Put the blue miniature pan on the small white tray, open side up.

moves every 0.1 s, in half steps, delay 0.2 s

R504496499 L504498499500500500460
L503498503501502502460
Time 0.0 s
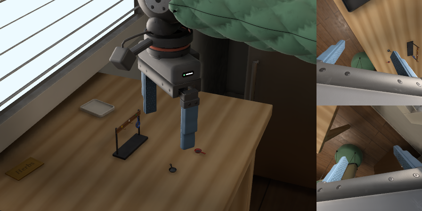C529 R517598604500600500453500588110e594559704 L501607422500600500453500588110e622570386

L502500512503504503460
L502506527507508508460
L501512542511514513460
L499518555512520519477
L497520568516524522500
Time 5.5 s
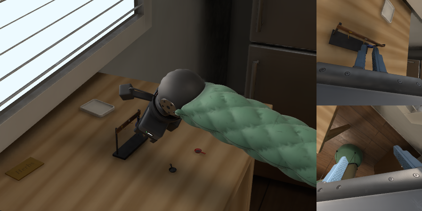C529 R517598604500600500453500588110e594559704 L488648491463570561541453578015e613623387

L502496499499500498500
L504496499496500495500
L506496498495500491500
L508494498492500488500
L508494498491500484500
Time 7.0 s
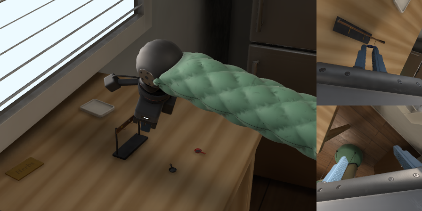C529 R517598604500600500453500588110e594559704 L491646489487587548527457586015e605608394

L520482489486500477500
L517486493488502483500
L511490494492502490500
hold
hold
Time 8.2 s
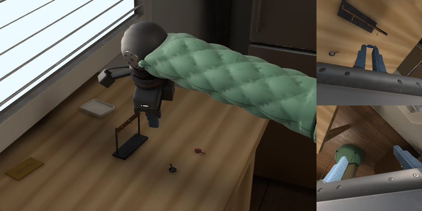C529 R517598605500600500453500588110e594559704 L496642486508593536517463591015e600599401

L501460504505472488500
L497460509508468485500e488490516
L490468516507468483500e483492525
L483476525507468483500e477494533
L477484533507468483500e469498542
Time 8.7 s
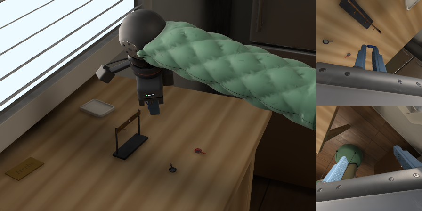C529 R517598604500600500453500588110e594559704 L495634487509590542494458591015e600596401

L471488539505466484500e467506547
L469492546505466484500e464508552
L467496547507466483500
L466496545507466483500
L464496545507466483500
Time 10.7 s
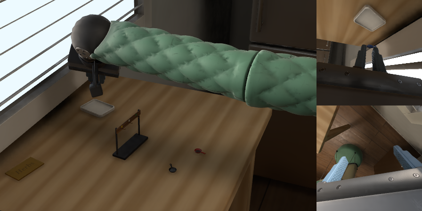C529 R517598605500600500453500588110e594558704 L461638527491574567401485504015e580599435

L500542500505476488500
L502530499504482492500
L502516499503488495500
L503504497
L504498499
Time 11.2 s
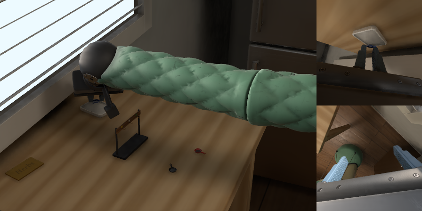C529 R517598604500600500453500588110e594558704 L460651528484573567402498478015e581604432

hold
hold
L502502499e494506519
L502506499
L504508499
L504510499
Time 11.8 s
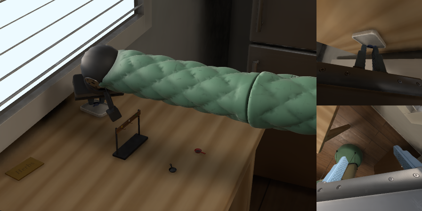C529 R517598604500600500453500588110e594558704 L460652528483572567403500476015e581604431

L504506499
hold
L502498499
hold
hold
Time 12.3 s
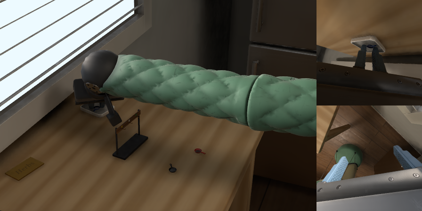C529 R517598604500600500453500588110e594558704 L460655528483572567403499476015e581605431

hold
L504498499500500500505
hold
hold
hold
L503494501
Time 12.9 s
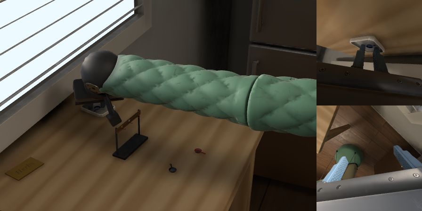C529 R517598604500600500453500588110e594558704 L460655527483572567403500476020e581605432

L503488501
L504474499
L504456499
L504440499
L504430499
L504428499
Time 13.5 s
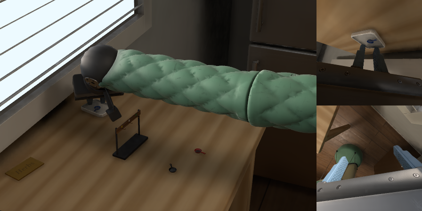C529 R517599604500600500453500588110e594558704 L460652528483572567403500476020e582602431

L502436499
L502450499
L504468499
L504480499
hold
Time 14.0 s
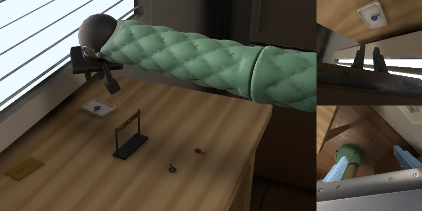C529 R517598605500600500453500588110e594558704 L460635528483572567403500476020e582595432

hold
hold
hold
hold
hold
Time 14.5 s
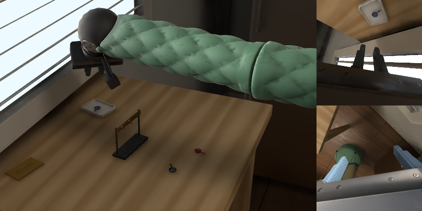C529 R517598604500600500453500588110e594558704 L460633528483572567403500476020e582593432

hold
hold
hold
hold
hold
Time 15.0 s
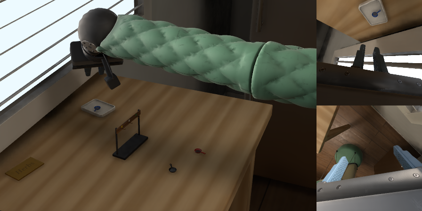C529 R517598604500600500453500588110e594558704 L460633528483572567403500476020e582593432

done
